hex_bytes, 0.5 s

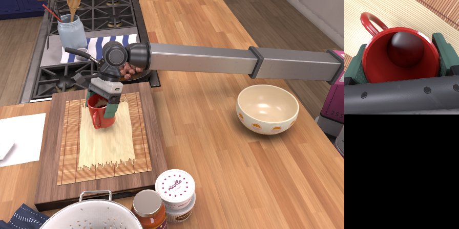R -247 662 762, -33 86 -40, -78 0 63, 80. Camera 792, -1 67 74, 100 2 0

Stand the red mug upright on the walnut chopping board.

8388468A980080080051B
